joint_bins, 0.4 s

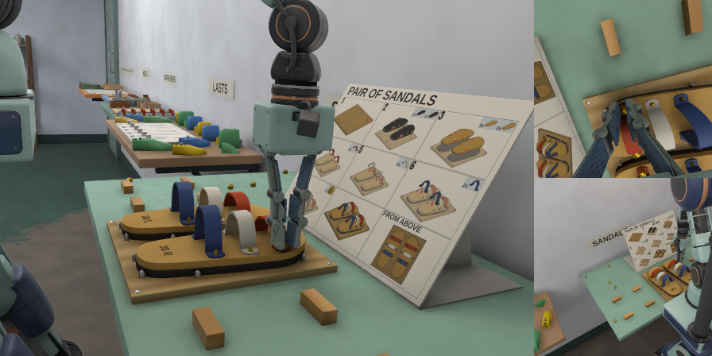R joints 24 40 -10 110 13 30 48, 419 -245 56, 0 0 -100, -100 1 0, 11. Torso joints 398. Base. Camera 122 -788 283, 42 88 -23, 91 -42 5

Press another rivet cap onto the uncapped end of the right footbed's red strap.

132 132 133 127 124 124 131 0 128 128 128 128
